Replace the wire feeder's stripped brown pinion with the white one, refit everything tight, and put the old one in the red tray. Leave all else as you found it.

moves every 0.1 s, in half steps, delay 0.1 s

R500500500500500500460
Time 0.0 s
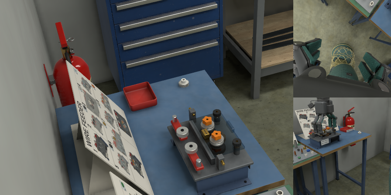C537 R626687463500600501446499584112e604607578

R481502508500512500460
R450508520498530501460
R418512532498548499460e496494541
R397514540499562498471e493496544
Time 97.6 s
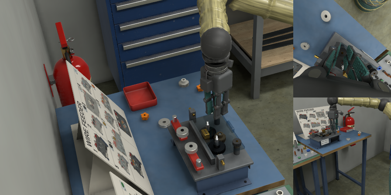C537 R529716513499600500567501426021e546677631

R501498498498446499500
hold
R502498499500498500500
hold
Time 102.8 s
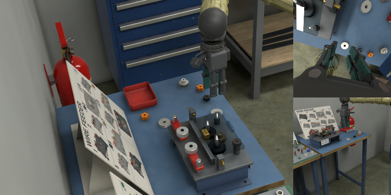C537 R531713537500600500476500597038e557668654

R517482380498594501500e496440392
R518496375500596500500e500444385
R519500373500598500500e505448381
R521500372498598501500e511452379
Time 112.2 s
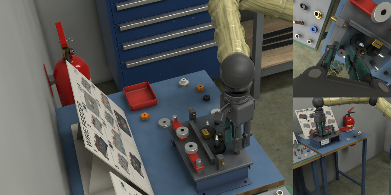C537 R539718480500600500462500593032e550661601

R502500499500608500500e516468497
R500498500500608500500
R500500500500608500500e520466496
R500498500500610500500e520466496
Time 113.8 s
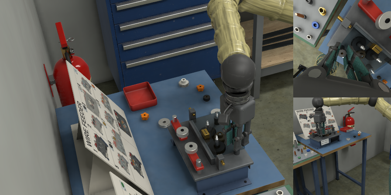C537 R539718480500600500433500574021e549663600

R501500504500394500500e488528502
R501500504500394500500e486534502
R501500504500394500500
R501500504500394500500e490526501
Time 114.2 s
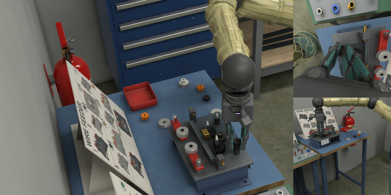C537 R539717480500600500400500506021e546670600

R501500504500394500500
R501500504500392500500e490530501
R501500502500392500500
R501500502500394500500e492526500
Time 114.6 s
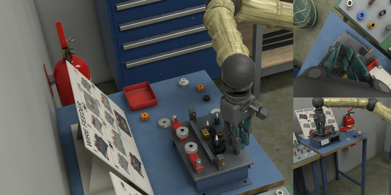C537 R540717480500600500425500433021e544675600

R501500502500394500500
R501500502500394500500e492526502
R501500502500394500500
R501500502500394500500e494522500
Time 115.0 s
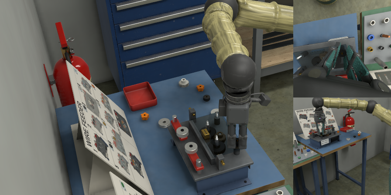C537 R540717480500600500494500400021e543679599

R501500502500394500500
R501500502500394500500e494524500
R501500502500394500500
R501500502500402500500e495522497
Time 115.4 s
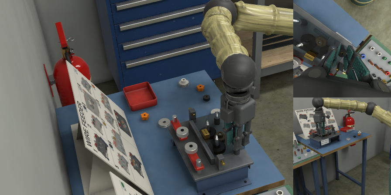C537 R540717480500600500566500425021e542683598

R501500502500438500500
hold
hold
hold
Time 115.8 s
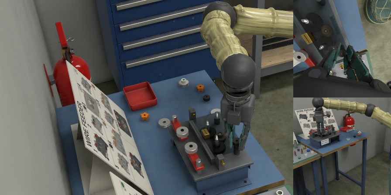C537 R539717480500600500593500463021e541686598

R500500500499542498511
R500500500499586498500e503486503
R500500500500602500500e503486503
R502502499500604500500e504486505
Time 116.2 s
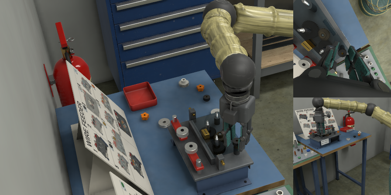C537 R539717480500600500577500436032e541684598

R502500501500604500500
R500498500500604500500e506480505
R500498500500604500500e505482503
R500500500500604500500e505482503
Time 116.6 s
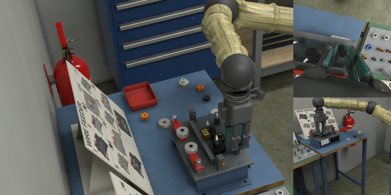C537 R539717480500600500510500400032e542680599

R500498500500604500500e505482503
R502498499500604500500
R502500499500604500500e507478504
R502498499500604500500
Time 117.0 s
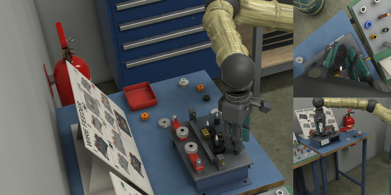C537 R539718480500600500437500422032e544676600

R500500500500604500500e509476501
R500498500500604500500e507480502
R500500500499604498500
R500498500500604500500e511474501
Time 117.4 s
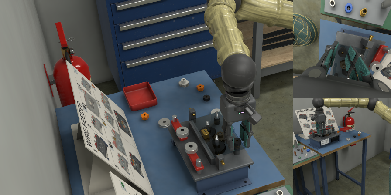C537 R540718480500600500401500489032e545671600

R500498500500604500500
R501500498500604500500e511476501
R500498500500604500500
R500498500500604500500e511474501
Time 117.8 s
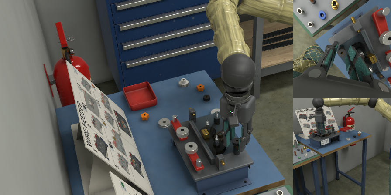C537 R539718480500600500421500562032e548665601

R500498500500606500500
R500500500499606498500e515472500
R502498499499608498500e516470497
R502498499500610500500e516468497
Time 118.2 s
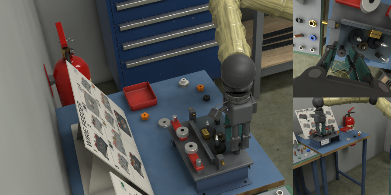C537 R539718480500600500489500599032e551659600

R500498500500610500500
R500500500500608500500e520466498
R500498500500604500468
R502500499500544500500e508488498
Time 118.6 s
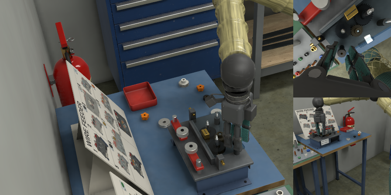C537 R539718480500600500565500576032e555651600

R502498499500456500500
R502500499500404500500e479536506
R502500499500390500500
R502500501500390500500e478538505
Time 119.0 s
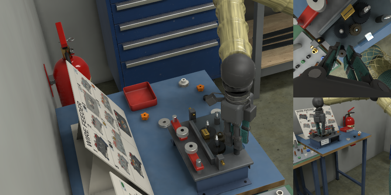C537 R539718480500600500555500583021e554652600

R502500501500390500500e478540505
R502500501500392500500
R502500501500392500500e484534503
R502500501500394500500
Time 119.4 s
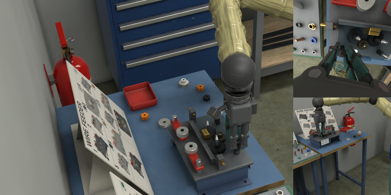C537 R539717480500600500478500597021e551659600

R503500503500396500500e485530500
R503500503500394500500e484534501
R503500503502394499500
R501500504502394499500e489528499
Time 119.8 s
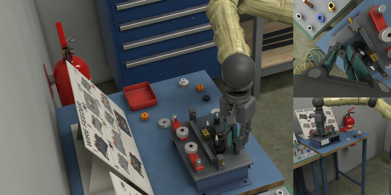C537 R539717480500600499415500553021e547666601

R501500504502396499500e487532500
R501500504500396500500
R501500504500394500500e491524499
R501500504501394502500e491528497
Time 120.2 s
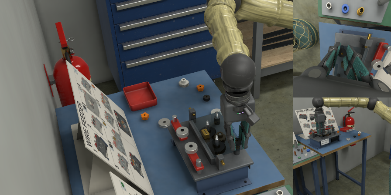C537 R539717480500600499402500478021e545671600

R501500504501396502500
R499500504501396502500e491526499
R499500502501394502500
R499500502500394500500e493522498
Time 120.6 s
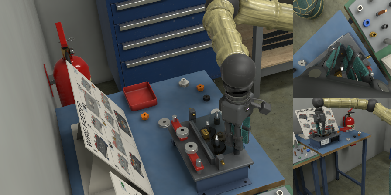C537 R540717480500600500446500416021e543677600

R499500502500396500500e493524498
R499500502500396500500
R499500502500396500500e495518497
R499500502498394501500e493524498
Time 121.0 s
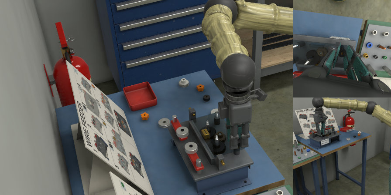C537 R540717480500600500521500402021e542681599

R498500501498394501500e493524498
R500500500498394501500
R500500500500416500500e496518501
R500500500500456500500
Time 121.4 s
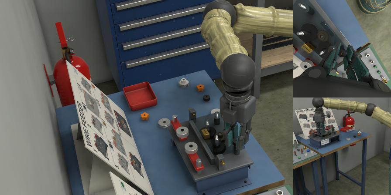C537 R540717480500600500584500446021e541685598

hold
hold
R500500500500544500511
R500500500500588500500e504486505
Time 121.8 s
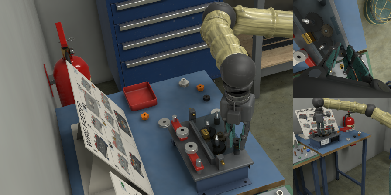C537 R540717480500600500593500463021e541686598

R500500500500604500500
R500500500500604500500e504484505
R500500500500606500500
R498500501500606500500e505480503
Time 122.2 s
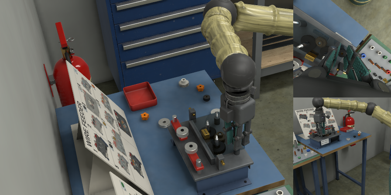C537 R540717480500600500548500412021e542683599

R500500500500604500500e505484503
R502500499500604500500e505484503
R502498499500604500500
R500498500500604500500e507478502
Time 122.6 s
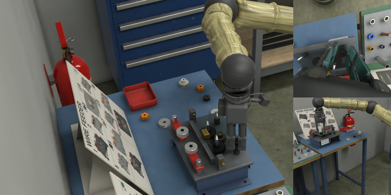C537 R539717480500600500471500404032e543679599

R500498500500604500500
R500500500500604500500e507480502
R502498499500604500500
R502498499500604500500e507478502
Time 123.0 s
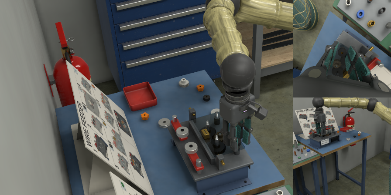C537 R539717480500600500412500452032e545674600

R500498500500604500500
R500500500500604500500e509478501
R500500500500604500500
R500500500499604498500e511476501
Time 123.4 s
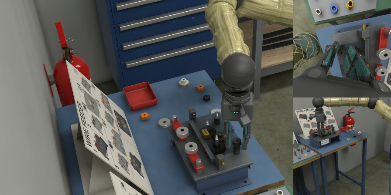C537 R539717480500600500404500528032e547668600

R500496500499604498500e511476501
R500500500500604500500
R500500500500602500500e513470500
R502498499500604500500e513474500
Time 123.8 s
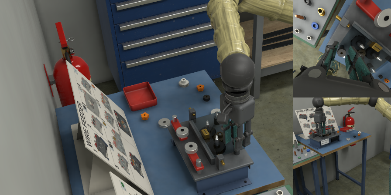C537 R539718480500600500452500588032e549662600

R502498499500604500500
R502500499500606500500e516468497
R502498499500608500500
R500500500500608500500e518468497
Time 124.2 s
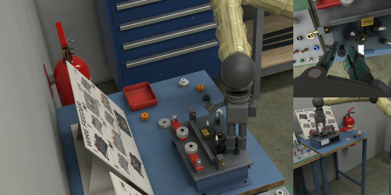C537 R540717480500600500527500596032e553655600

R500498500500608500468
R500498500500552500500e510486499
R500498500500464500500
R501500502500408500500e480534508
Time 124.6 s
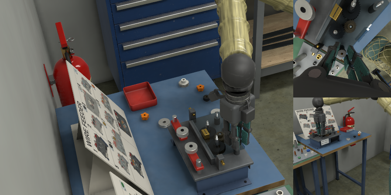C537 R539717480500600500580500559021e556649599

R501500502500392500500
R501500502500390500500e478538505
R501500502500392500500e478540505
R501500502500394500500
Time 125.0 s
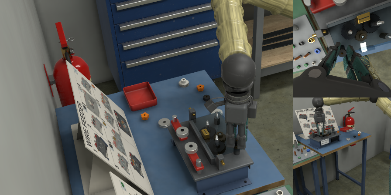C537 R539717480500600500520500598020e552656600

R501500502500394500500e484532503
R501500502500394500500e484536503
R501500502500394500500e485532500
R501500502500396500500e487530500
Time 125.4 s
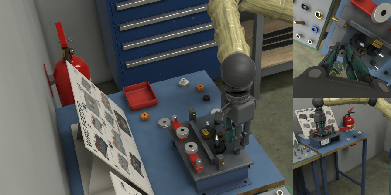C537 R539717480500600500445500583020e549663600

R501500502500394500500e488528502
R501500502500394500500e488530502
R501500502500396500500
R501500502500396500500e490526501
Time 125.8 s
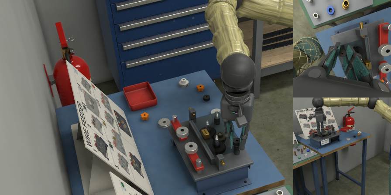C537 R539717480500600500402500520020e546669600

R501500502498396501500
R501500502500396500500e492526500
R501500502501396502500e491528499
R501500502500396500500
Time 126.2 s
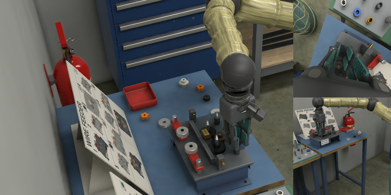C537 R539717480500600500416500446020e544674600

R501500502500396500500e494520500
R501500502498394501500e492526500
R501500502498394501500e491528499
R501500502498396501500
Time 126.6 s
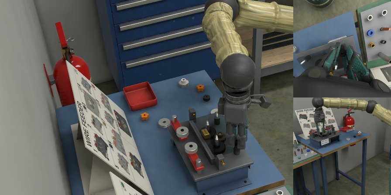C537 R539717480500600500479500402020e543679599

R501500502498396501500e494522500
R501500502498396501500
R501500502498396501500e495518497
R501500502498394501500e494522495
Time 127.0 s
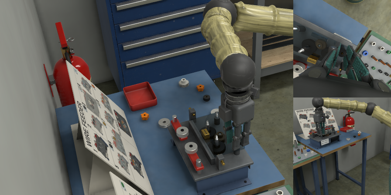C537 R539717480500600500554500416020e542683598

R501500502500408500500
R501500502500448500500
hold
R501500502500498500500
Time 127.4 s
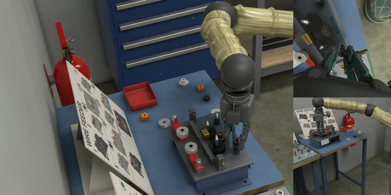C537 R539717480500600500593500462020e541686598

hold
R500500500
hold
hold
hold
R500500500500500500500
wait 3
R500500500500542500512
R501500502500584500500e504484505
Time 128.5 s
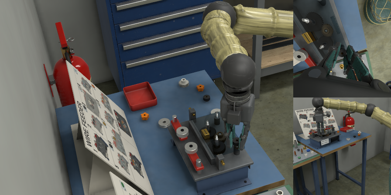C537 R539717480500600500593500463020e541686598

R501500502500600500500e502490508
R501500502500602500500
R502500499500604500500e506480505
R502496499500606500500e505482503
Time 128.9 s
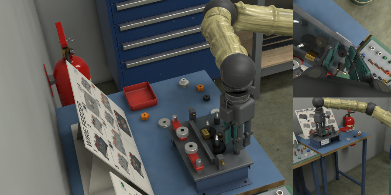C537 R539717480500600500549500413032e542682599

R502500499500604500500
R500500500500604500500e506480505
R500498500500604500500
R499498498500604500500e507480502
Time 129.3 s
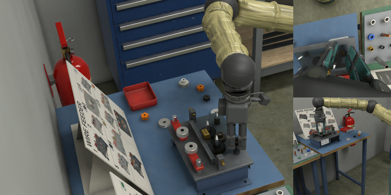C537 R540717480500600500473500404032e543678600

R502498499500604500500
R502500499500604500500e507480502
R500498500500604500500
R500500500500604500500e509478501
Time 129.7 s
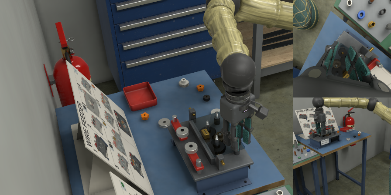C537 R540717480500600500413500451032e545673600

R500498500500604500500
R500500500500604500500e509478501
R500498500500604500500
R500500500500604500500e511476501
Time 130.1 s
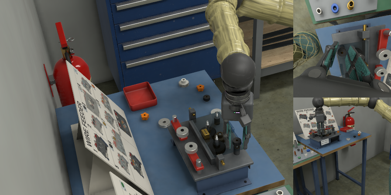C537 R539717480500600500403500526032e547667600

R502498499500604500500
R502498499500604500500e511474501
R502498499500604500500
R500500500499606498500e515472500
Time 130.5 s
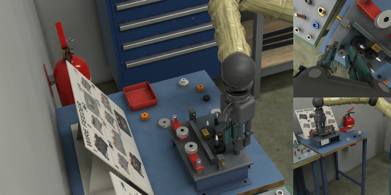C537 R539717480500600500450500587032e550661600

R500500500500608500500e516472499
R500498500500610500500
R501498498500608500500e518464499
R502498499500608500500
